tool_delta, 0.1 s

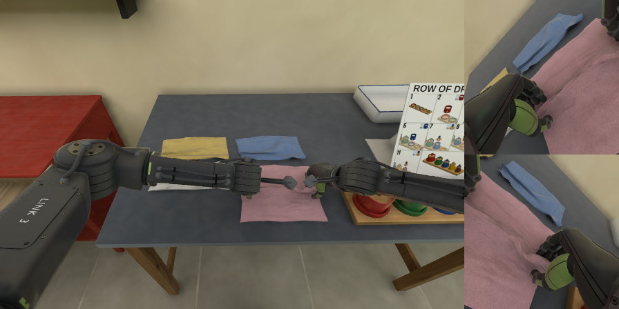R 251 560 384, -1 100 0, -10 0 100, 28, tips 16 26 123, 21 66 125, 4 72 125, -13 67 122, -28 69 109. L 54 560 384, 0 100 1, -11 1 -99, 28, tips 15 -26 123, 21 -66 125, 4 -71 125, -12 -66 122, -27 -68 109. Base. Head 0 46. Camera 574, 0 72 69, 100 0 0

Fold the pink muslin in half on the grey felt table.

R500499501500500500497t499499501i500502500m500498500r500502500l500502500 L500501501500500500497t500499500i500501500m500503500r500503500l500503500
